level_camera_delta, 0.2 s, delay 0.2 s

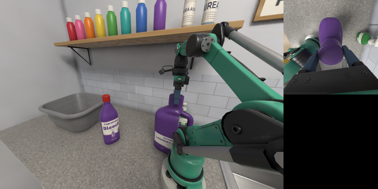R 141 150 355, 1 100 -1, 32 0 95, 56. Camera 427, 0 35 94, 100 0 0

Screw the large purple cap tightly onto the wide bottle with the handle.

R499507494499514501490
